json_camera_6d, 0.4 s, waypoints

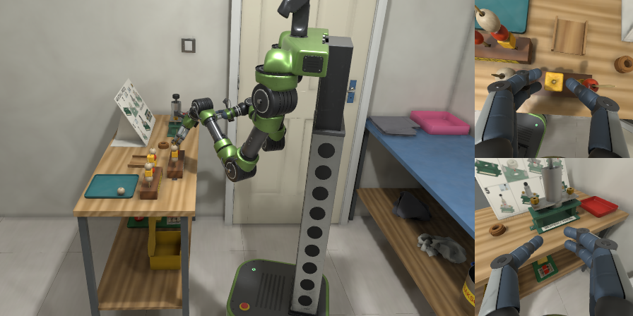R -149 -228 2324, -90 14 42, 34 -39 86, 32, tips 0 -26 146, 12 24 147, -12 24 147. L -287 -87 1950, -58 75 31, -6 -42 91, 37, tips 0 28 145, 12 -27 147, -12 -26 147. Base. Camera 904, 4 -91 -42
{"right": {"position": [-0.149, -0.228, 2.324], "rotation": [-0.286, -0.910, -0.300, 0.339, -0.389, 0.857], "gripper": 0.032, "thumb": [0.000, -0.026, 0.146], "index": [0.012, 0.024, 0.147], "middle": [-0.012, 0.024, 0.147]}, "left": {"position": [-0.287, -0.087, 1.950], "rotation": [-0.813, -0.505, -0.290, -0.062, -0.420, 0.905], "gripper": 0.037, "thumb": [0.000, 0.028, 0.145], "index": [0.012, -0.027, 0.147], "middle": [-0.012, -0.026, 0.147]}, "base": [0.000, 0.000, 0.000]}

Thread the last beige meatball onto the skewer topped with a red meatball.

{"right": {"position": [-0.149, -0.228, 2.324], "rotation": [-0.287, -0.910, -0.299, 0.339, -0.389, 0.857], "gripper": 0.032, "thumb": [0.000, -0.026, 0.146], "index": [0.012, 0.024, 0.147], "middle": [-0.012, 0.024, 0.147]}, "left": {"position": [-0.287, -0.100, 1.944], "rotation": [-0.813, -0.505, -0.289, -0.062, -0.420, 0.905], "gripper": 0.040, "thumb": [0.000, 0.029, 0.145], "index": [0.012, -0.028, 0.147], "middle": [-0.012, -0.028, 0.147]}, "base": [0.000, 0.000, 0.000]}
